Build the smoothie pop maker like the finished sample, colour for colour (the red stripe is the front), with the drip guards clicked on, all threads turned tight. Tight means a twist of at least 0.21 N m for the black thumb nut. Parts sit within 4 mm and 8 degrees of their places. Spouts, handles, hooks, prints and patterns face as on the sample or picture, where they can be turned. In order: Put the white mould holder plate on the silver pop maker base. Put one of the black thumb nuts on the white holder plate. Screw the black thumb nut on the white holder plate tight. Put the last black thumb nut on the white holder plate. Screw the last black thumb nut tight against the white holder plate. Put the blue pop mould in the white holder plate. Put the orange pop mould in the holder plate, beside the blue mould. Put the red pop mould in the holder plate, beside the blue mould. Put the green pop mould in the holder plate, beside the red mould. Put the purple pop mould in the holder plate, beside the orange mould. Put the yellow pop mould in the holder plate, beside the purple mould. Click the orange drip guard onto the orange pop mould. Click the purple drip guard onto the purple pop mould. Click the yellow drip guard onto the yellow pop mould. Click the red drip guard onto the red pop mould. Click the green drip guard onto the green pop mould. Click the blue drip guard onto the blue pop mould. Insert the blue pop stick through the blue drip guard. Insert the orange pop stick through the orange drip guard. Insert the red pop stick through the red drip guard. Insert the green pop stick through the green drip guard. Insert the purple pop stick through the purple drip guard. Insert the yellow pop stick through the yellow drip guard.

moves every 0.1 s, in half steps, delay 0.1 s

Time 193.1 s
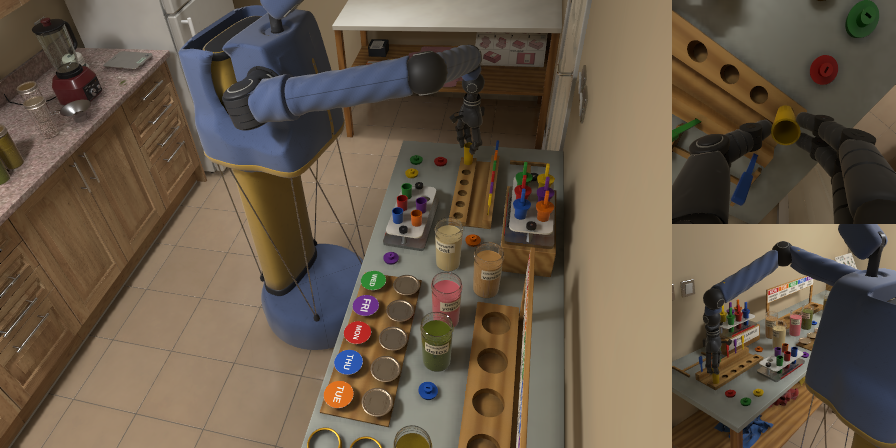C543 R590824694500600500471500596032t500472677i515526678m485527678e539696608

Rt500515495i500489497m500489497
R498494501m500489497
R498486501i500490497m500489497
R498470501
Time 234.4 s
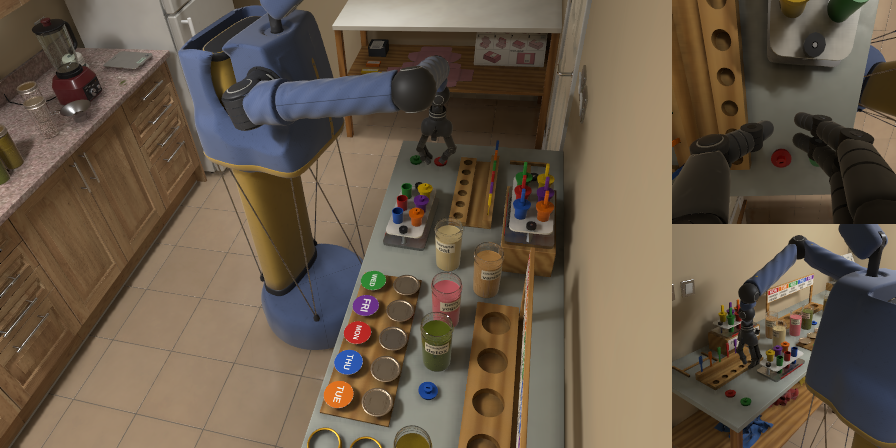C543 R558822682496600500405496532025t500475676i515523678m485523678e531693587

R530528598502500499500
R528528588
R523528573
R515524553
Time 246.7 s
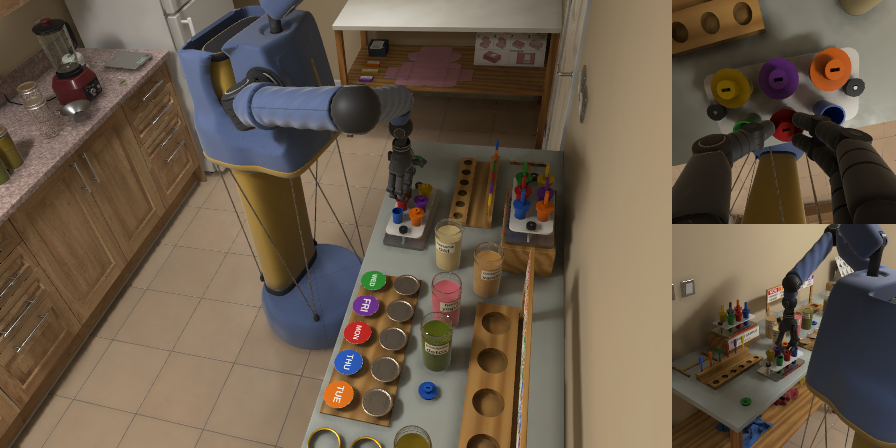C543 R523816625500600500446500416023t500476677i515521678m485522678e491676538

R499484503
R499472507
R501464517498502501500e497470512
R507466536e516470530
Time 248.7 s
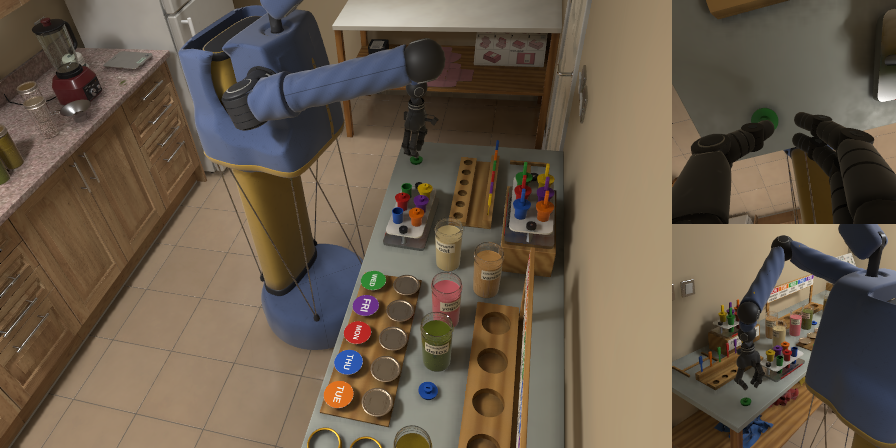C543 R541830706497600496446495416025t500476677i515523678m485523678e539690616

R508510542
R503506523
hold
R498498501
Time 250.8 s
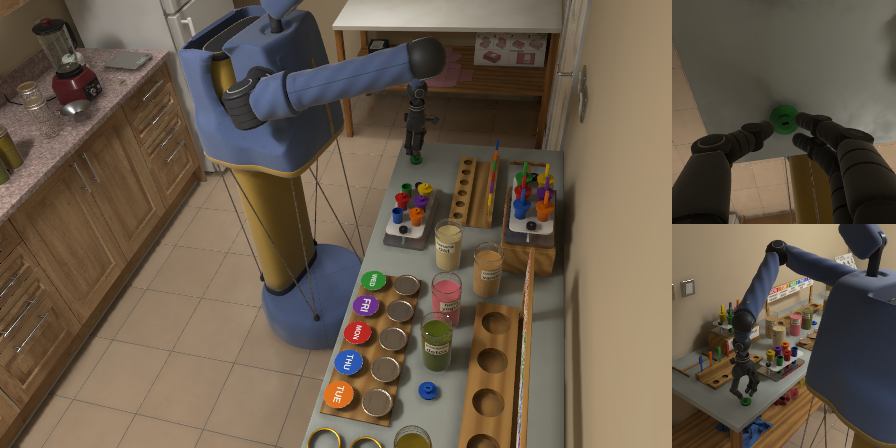C543 R542838712498600496459495409025t500476677i515523678m485523678e541695623

R496530500499488498500e509550490
R497520499e505528496
R498508501
R498506501500500500500
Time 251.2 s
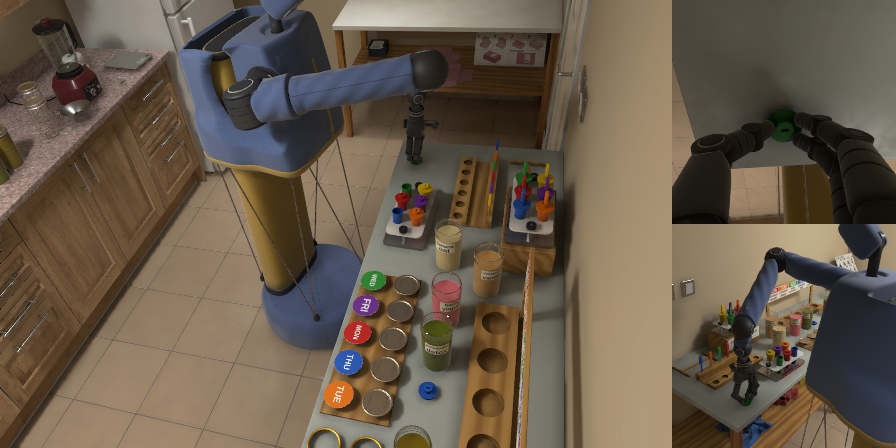C543 R542842711499600496464495407024t500476676i515523678m485523678e542702622

hold
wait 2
Rt500505500i500495500m500495500
hold
hold
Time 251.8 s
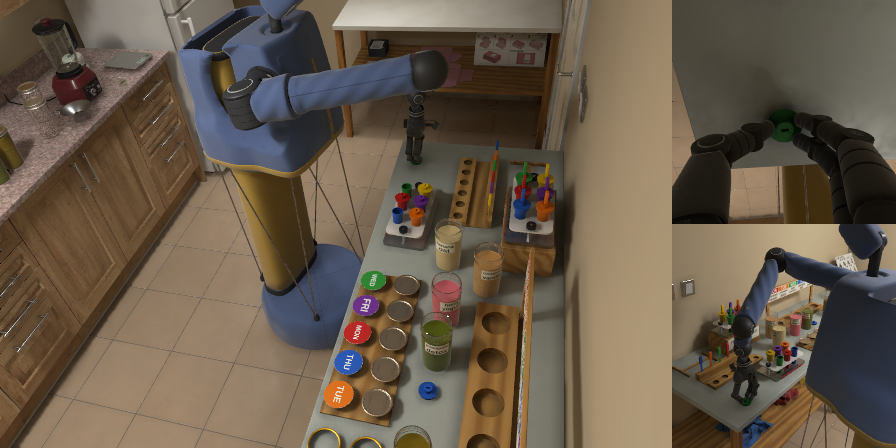C543 R542842711498600496464495407023t500477677i515522678m485522678e542702621

Rt500500499i500495500m500494500
Ri500495500
Rt500499500i500495500m500495500
Ri500495500m500495500
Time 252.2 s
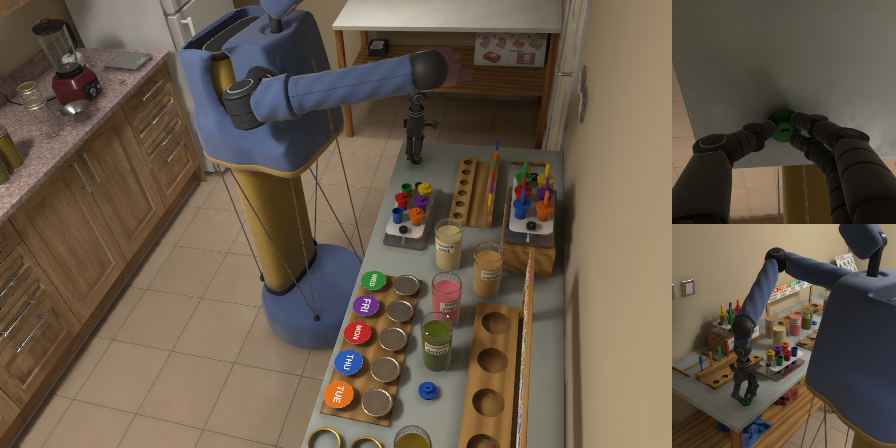C543 R542842711498600495465495407018t500476677i515516678m485516678e542702621

Ri500495500m500495500
Ri500495500m500495500
Ri500494500m500494500
Rt500501500
Ri500493499m500493499
Ri500499499m500498499
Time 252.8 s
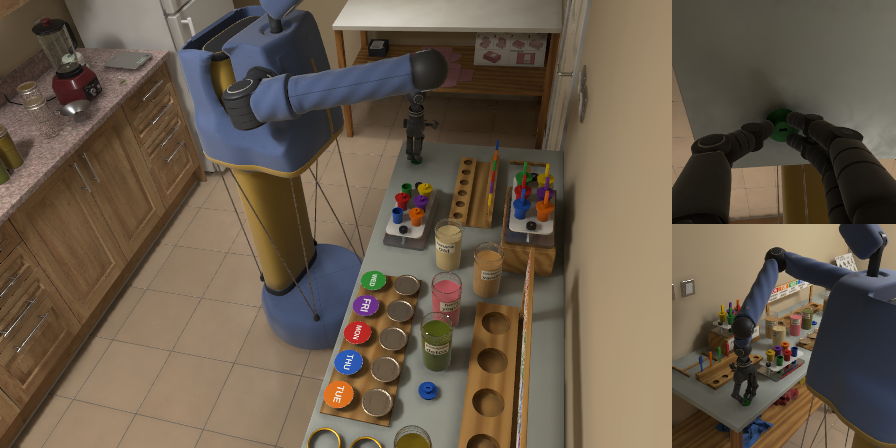C543 R542842711498600495465495407015t500475677i515512678m485513678e542702622

Rt500507498i500497499m500497499
Rt500512496i500495498m500494498
Rt500514495i500492497m500491497
R498502501i500491496m500490496
R498492501
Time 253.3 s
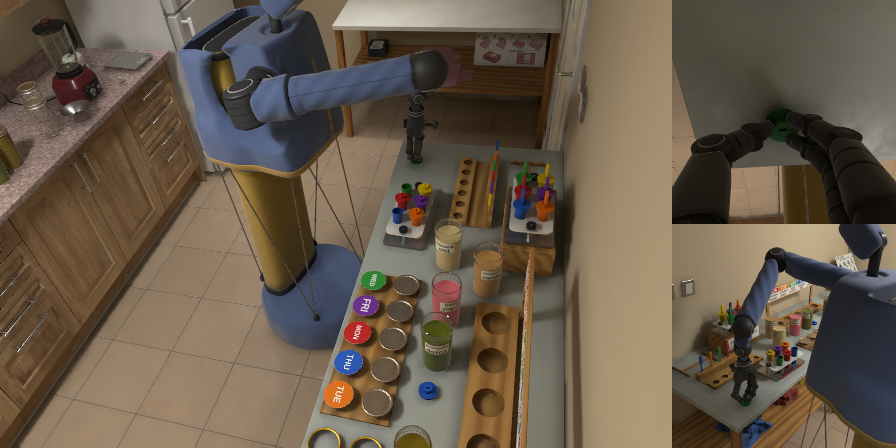C543 R542842711499600496465496407014t500475677i515511678m485512678e542702621

R496480495i500492497
R494466485
R487458466500502500500
R482454445500504500500
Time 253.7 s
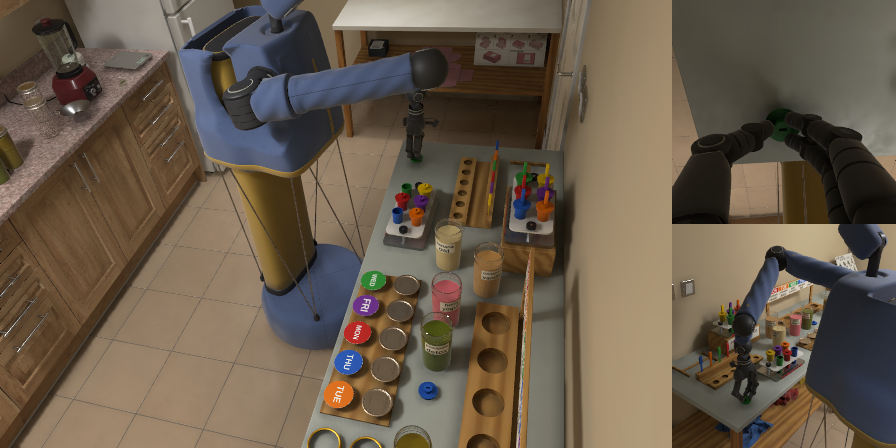C543 R541836708499600496464496407013t500475677i515510677m485512677e540698617

R478452426502504499500
R475452415502506499500
R473454409
R472456407501504502500e458460400
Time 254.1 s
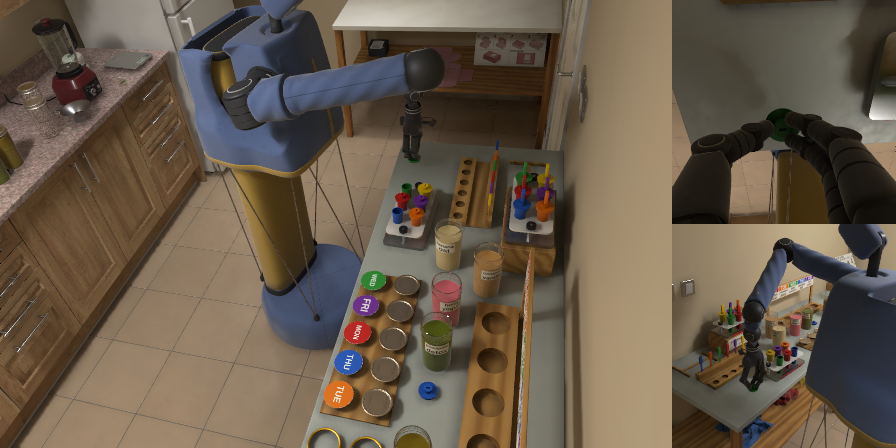C543 R537828693499600497461497408013t500475677i515510677m485512677e534690598

R473456409501506502500
R473458409500506500500
R473458409500504500500
R473458409500504500500
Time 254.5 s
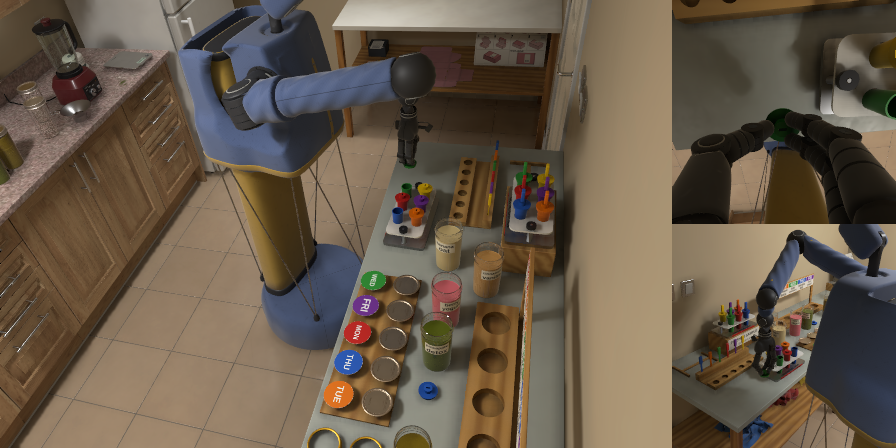C543 R530818670500600498458499409013t500475677i515510677m485512677e523682576

R473456409501506502500e429466403
R474458411501506502500e423464405
R476462421500504500500
R482466434
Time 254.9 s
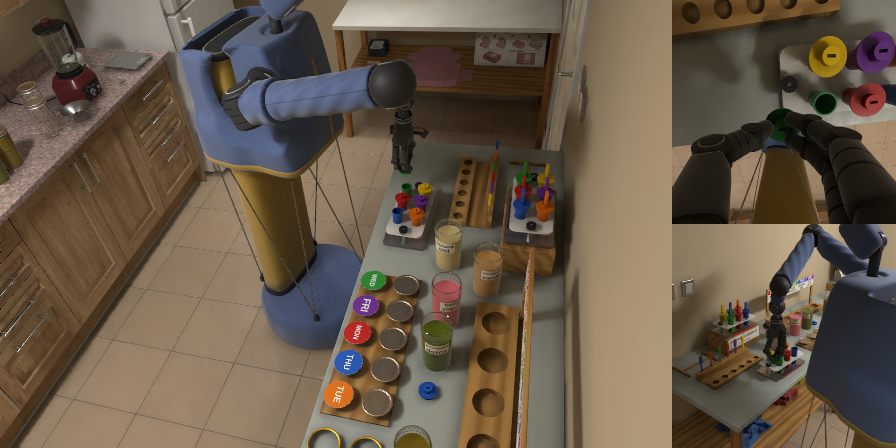C543 R525810653500600500454500411013t500475677i515510677m485512677e508674557

R485476452500502500500
R491484469
R495492485
R498496496
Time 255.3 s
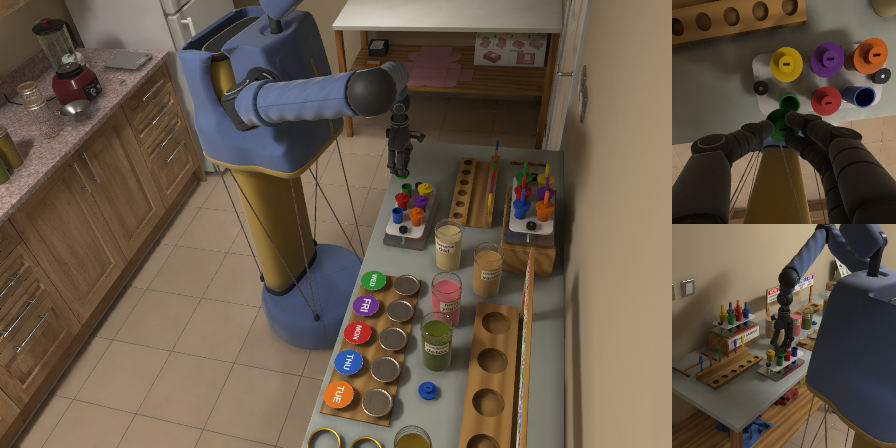C543 R523805643501600500453501412013t500475677i515510677m485512677e500672549

hold
R499498503498500501500
hold
hold
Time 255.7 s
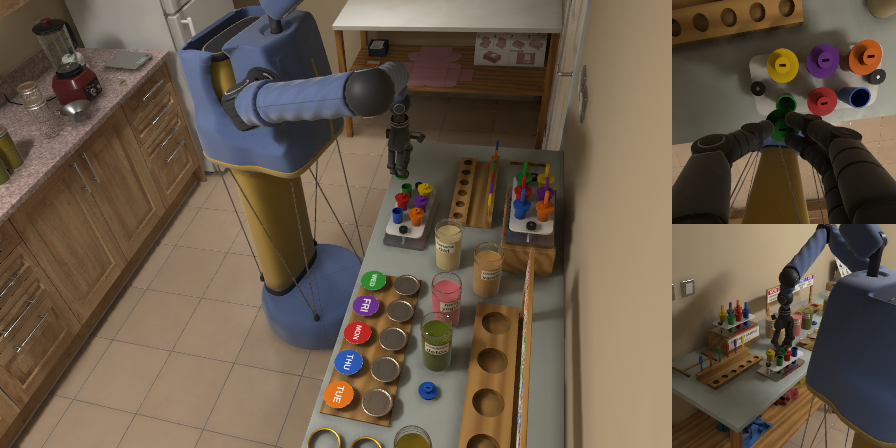C543 R523805643500600500453500412013t500475677i515510677m485512677e500672549

hold
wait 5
R501498506
hold
hold
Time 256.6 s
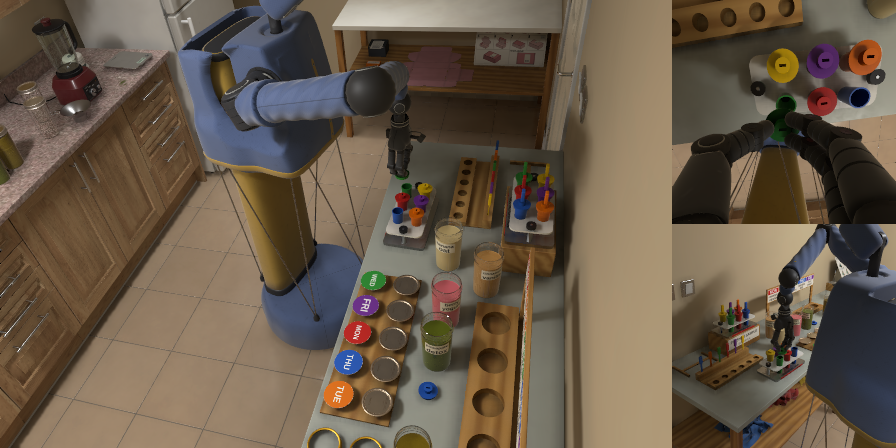C543 R523805643500600499453500412013t500475677i515510677m485512677e500672549

hold
R502504499
R507512495
R511526491
R515536489
